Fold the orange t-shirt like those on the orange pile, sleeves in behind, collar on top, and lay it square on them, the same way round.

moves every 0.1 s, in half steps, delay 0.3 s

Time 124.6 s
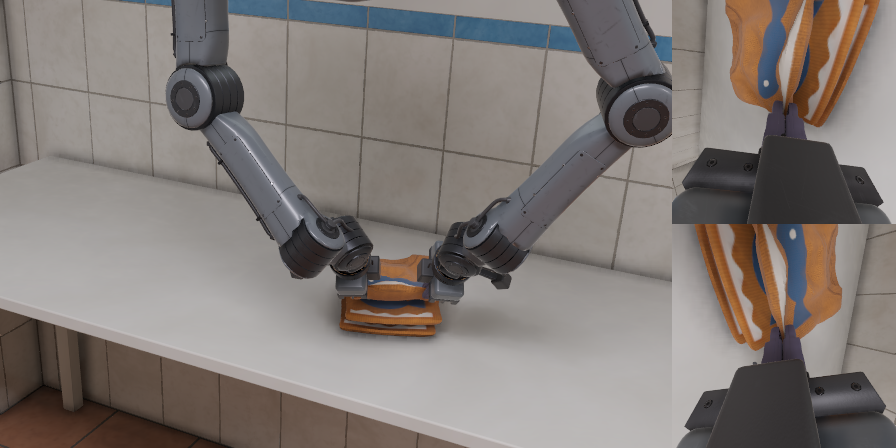C522 R549669591489569572503428569006e599563519 L517669592516569571497572431006e454578570

R501504492504500499500e491508485 L501504492506500501500
R502506493504500499500e488510479 L501504492506500501500
R499506493504500499500e489510483 L499506493504500499500
Re493506491 L498504497
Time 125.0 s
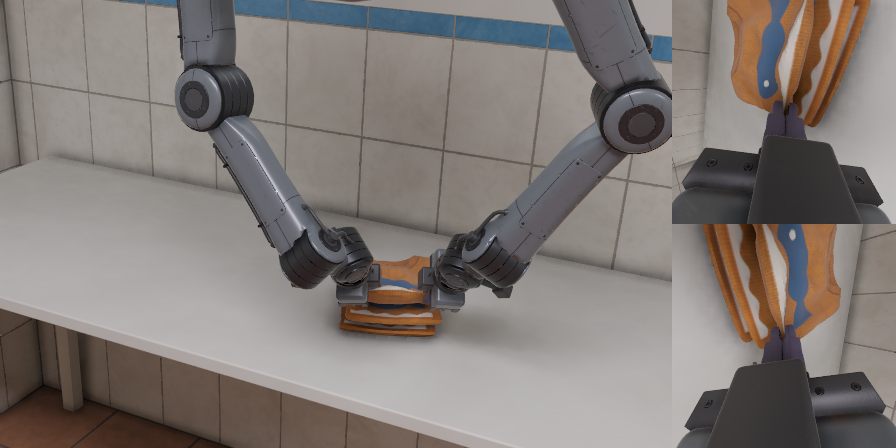C522 R549670589489566575503425566006e597564517 L517670590516566574498575434005e458577566

R500500500
hold
hold
hold
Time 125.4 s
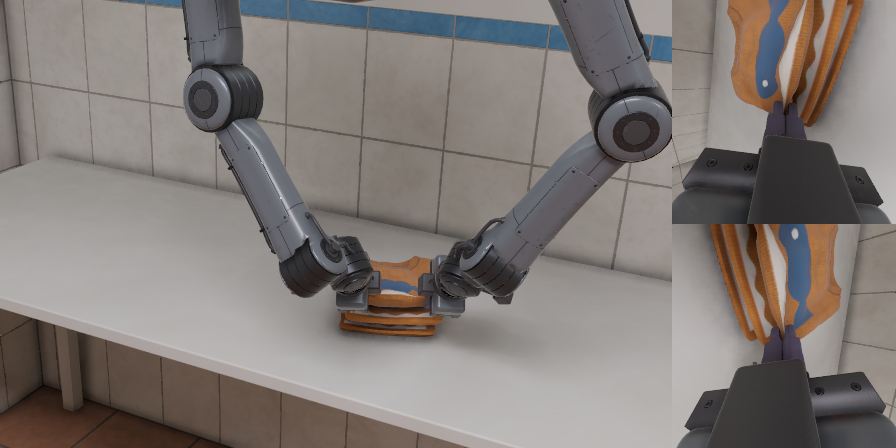C522 R549671588490564576503424565006e596566514 L517671589517564575498577436005e460576564

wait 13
R500500500500500500519 L500500500500500500518
hold
hold
hold
hold
hold
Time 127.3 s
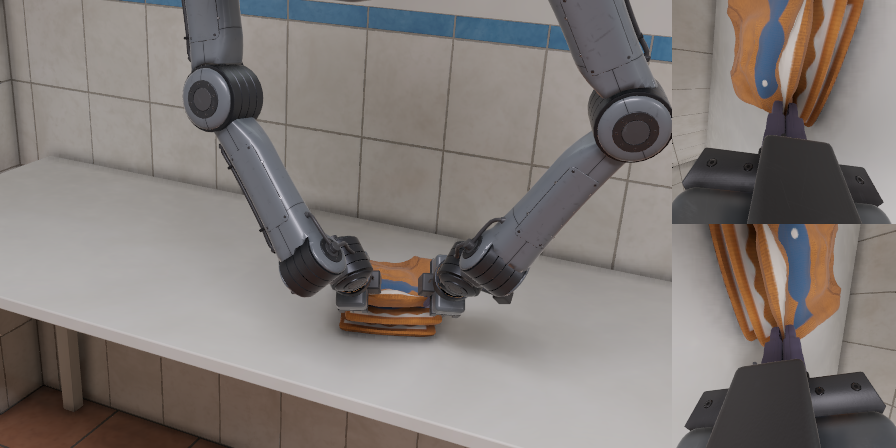C522 R549671588489564576503424565006e596565514 L517671589516564575498576436019e460576564

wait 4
R499500498 L500498497
R498496491501500502500 L500496490
R501492484 L499494486
R500490480 L498492481500502500500
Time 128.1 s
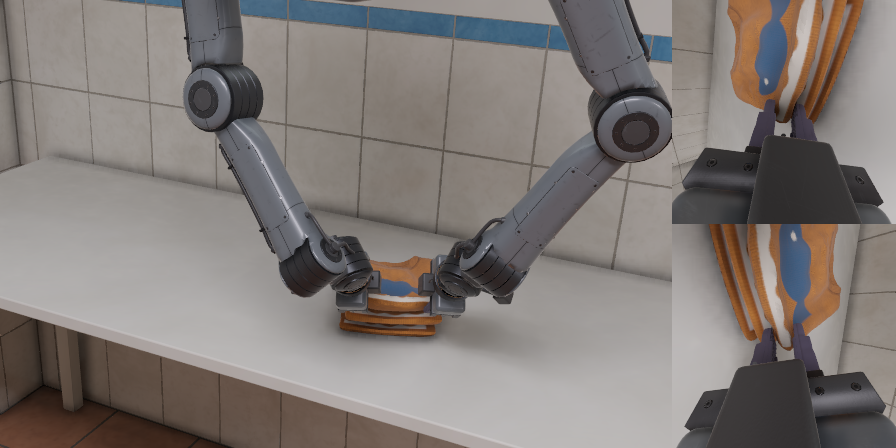C522 R549671588489564576503424565025e596566514 L517671589516564575498577436023e460576564

R500488480 L498488481
R498486481497498500500 L498484481497500500500
R499482483 L500482480
R502480483497500500500 L499482483497500500500
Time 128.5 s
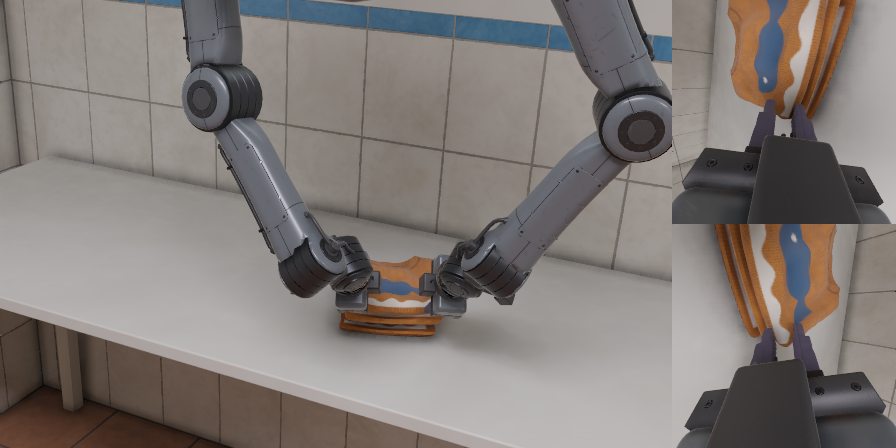C522 R549669584489564576503423564025e598564511 L517669586517564575497576436023e459576562

R501478482496500501500 L499478483496500501500
R503476485494500502500 L496474485494500502500e471500495
R506472488493500501500 L494472489493500501500e459498486
R507470489490500500500 L490470490490500500500e453496488
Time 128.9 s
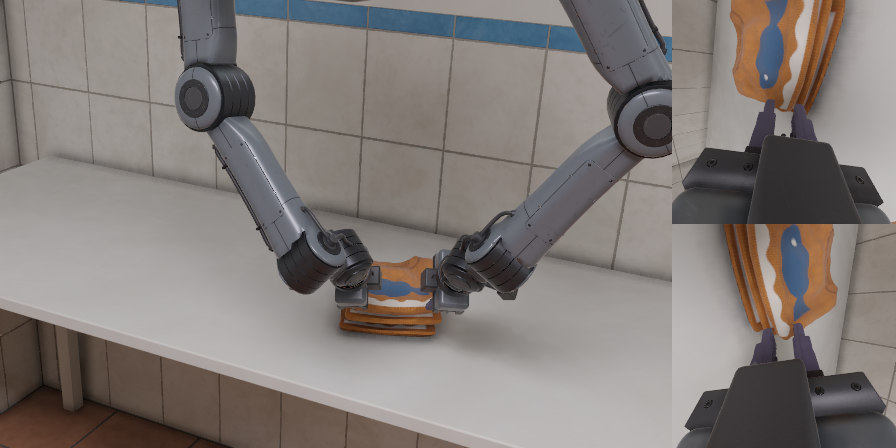C522 R549665580489566575503425566025e602561509 L517665581517566573497575434023e456576562

R507466489487500500500 L490466490487500500500e452496494
R508464491486500501500 L493462491487500500500e452494494
R507464489483500501500 L492462493484500499500e453492491
R508462491480500500500 L492462493481500502500e453490488
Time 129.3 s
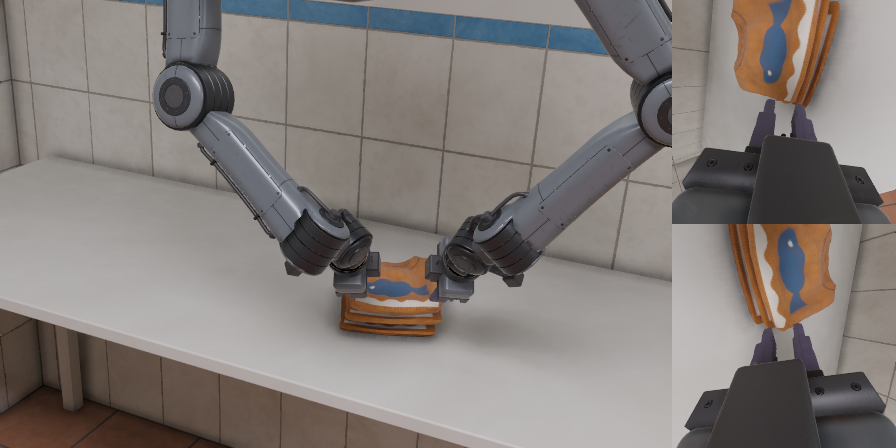C522 R550658577488570570503430571025e609555507 L515658579517571568497570428023e446575560

R506460495478500502500 L491460495480500500500e456488483
R509458495478500502500 L494460495480500500500e458486479
R508460497478500502500 L492460496478500502500e466484476
R508462497478500502500 L493462498480500500500e471482472
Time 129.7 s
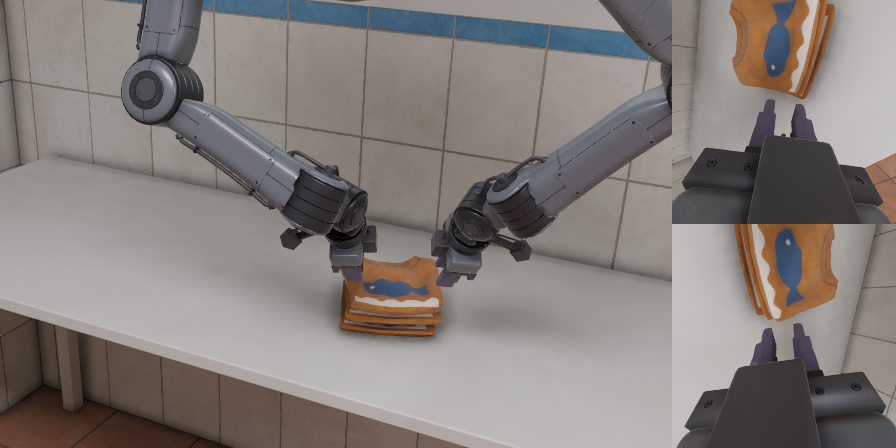C522 R552650575488579560503440580025e617547506 L513650577516580558496559420023e435573558

R509464498480500500500 L492464499483500501500e477482470
R509468498481498502500 L490466497483500501500e483482465
R507474499484498502500 L494472499484498499500e490482467
R504486499492500499500 L496486501e496490482
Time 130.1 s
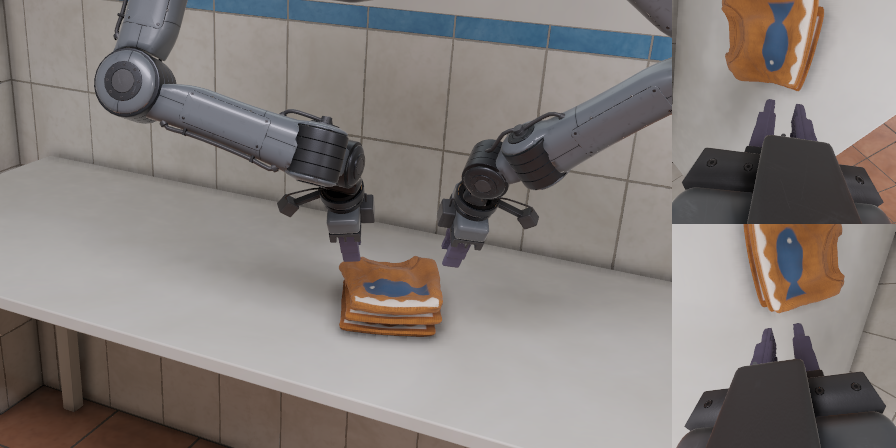C522 R554641574488588546504454589025e622540508 L512641576516588544496546411023e428569552

R500496500 L497498500498500501500
hold
hold
R503496498500500500540 L499494498500500500540e500494490
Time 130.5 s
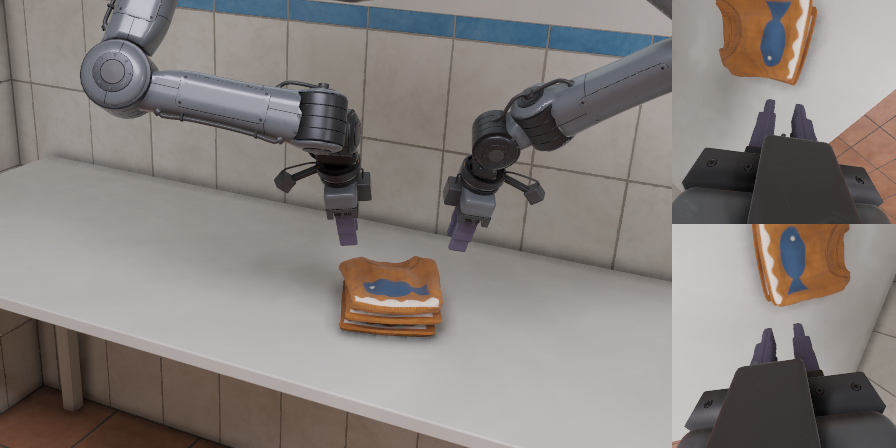C522 R555636574487592538503462592025e624537509 L510636576516592537497538407023e427567547

R504490495498500501540 L496488495500500500540e497488480
R505484491498500501540 L494484489500500500540e496486475
R505480491500500500540 L493482491500500500540e495484471
R507478487500500500540 L491478489500500500540e495478464
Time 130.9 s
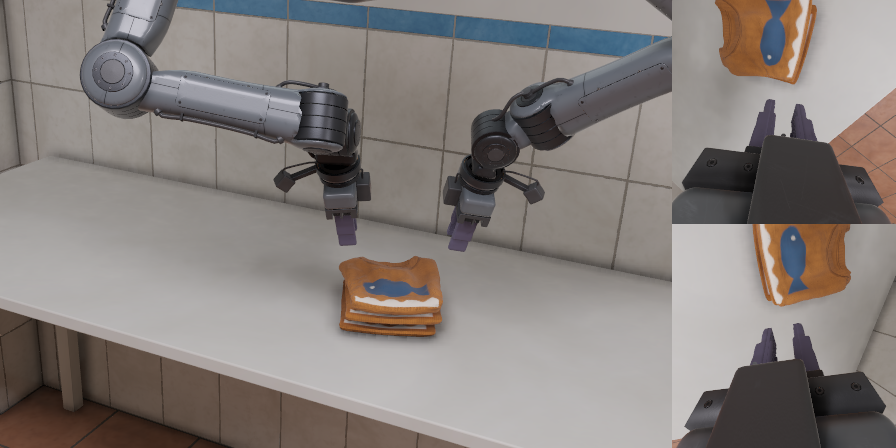C522 R555635574487592538504462593025e624536509 L510635576515592537496538407023e426566545

R509478488500500500536 L491478489500500500540e495472458
R509478488 L491478489500500500540e496474462
R507478489 L491480492500500500534e495478471
R505484491 L491484492e496480475
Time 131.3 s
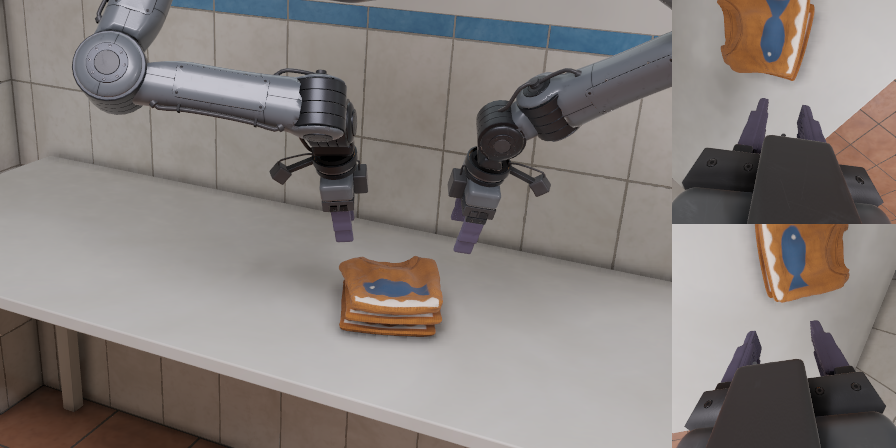C522 R557631571487592538504463593077e626533505 L508631573515592536496537407053e425561537

R505488494 L495486494e498482478
L498492497
hold
hold
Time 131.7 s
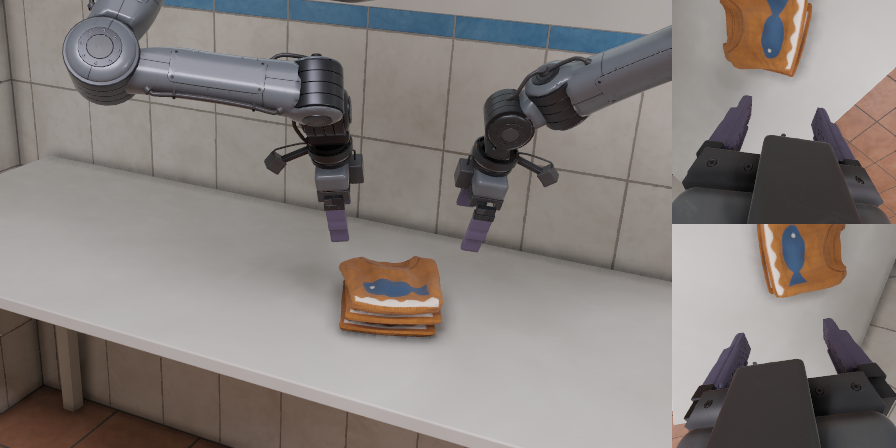C522 R558627569487592538504463593094e628530502 L507627571515592536496537407092e425557531

hold
hold
hold
hold
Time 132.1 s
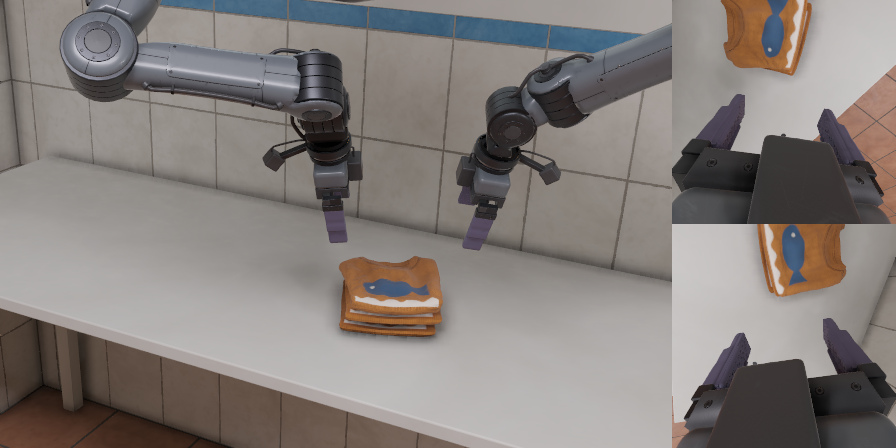C522 R558626569487592538504463593094e628530502 L506626571515592536496537407094e424556531

hold
hold
hold
hold
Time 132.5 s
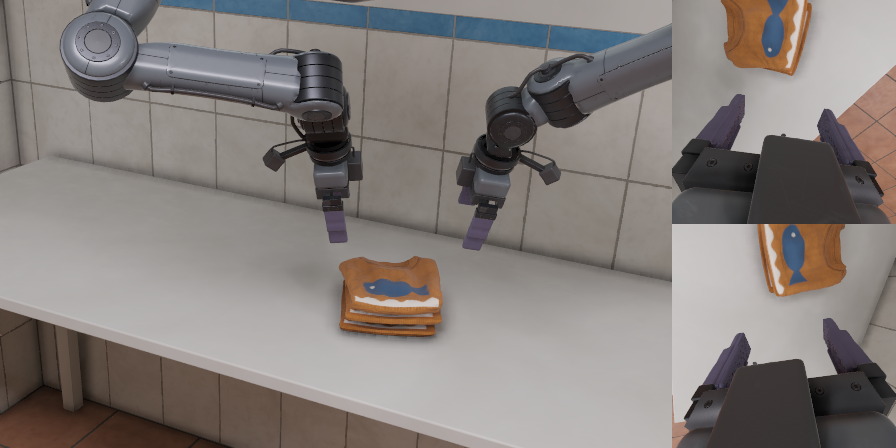C522 R558626569487592538504463593094e628530502 L506626571515592536496537407094e424556531

hold
hold
hold
hold
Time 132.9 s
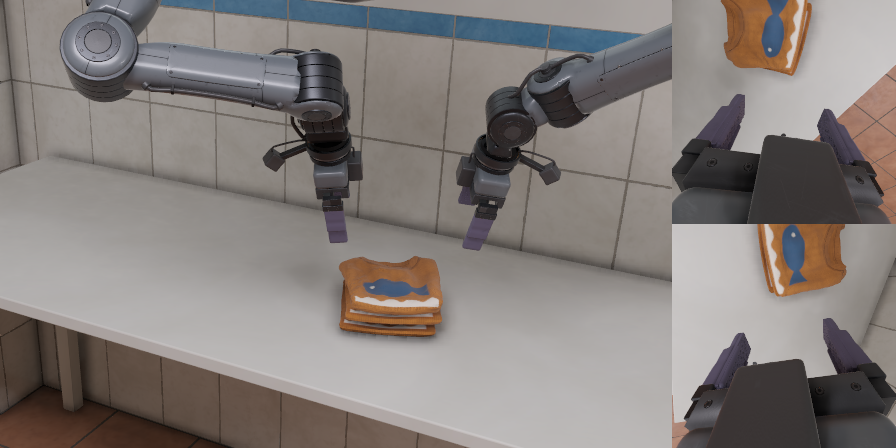C522 R558626569487592538504463593094e628530502 L506626571515592536496537407094e424556531

done
